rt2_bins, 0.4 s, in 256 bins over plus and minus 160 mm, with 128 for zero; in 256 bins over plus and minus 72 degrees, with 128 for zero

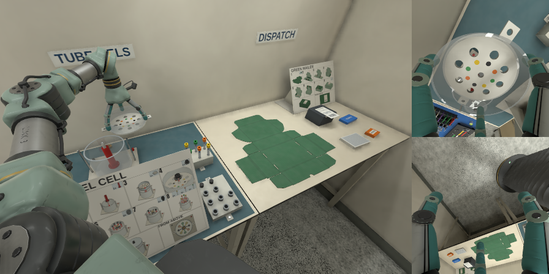R 309 -459 1300, 0 0 -100, 0 100 0, 142, tips 0 -82 147, 71 41 147, -71 41 147. L 431 682 1081, 0 0 -100, 54 -84 0, 142, tips 0 87 143, 74 -43 143, -73 -42 144. Base. Head 33 40. Camera 97 47 1502, 64 41 -65, 54 -84 0

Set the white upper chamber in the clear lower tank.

0 127 129 128 128 128 128 0 128 128 128 128 128 128 128 128 128 128 129 128 128 128 128 5 128 128 128 128 128 128 128 128 128 54 176 133 128 128
